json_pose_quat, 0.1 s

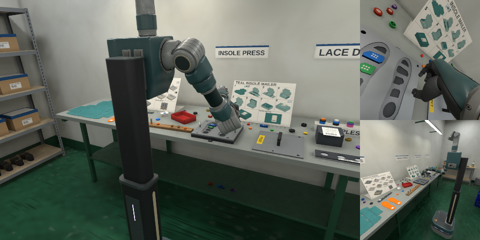R 593 -178 102, -3 -17 -99, 98 -18 0, 24, tips 15 20 124, 15 74 126, 6 43 74, -10 41 65, -22 40 58. Base. Camera -677 -545 603, 81 47 -35, 48 -87 -4
{"arm": {"position": [0.593, -0.178, 0.102], "rotation": [0.057, 0.767, 0.636, -0.066], "gripper": 0.024, "thumb": [0.015, 0.020, 0.124], "index": [0.015, 0.074, 0.126], "middle": [0.006, 0.043, 0.074], "ring": [-0.010, 0.041, 0.065], "little": [-0.022, 0.040, 0.058]}, "base": [0.000, 0.000, 0.000]}

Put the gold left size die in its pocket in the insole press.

{"arm": {"position": [0.593, -0.229, 0.121], "rotation": [0.031, 0.793, 0.607, -0.038], "thumb": [0.015, 0.019, 0.125], "ring": [-0.010, 0.040, 0.066], "little": [-0.021, 0.040, 0.059]}}
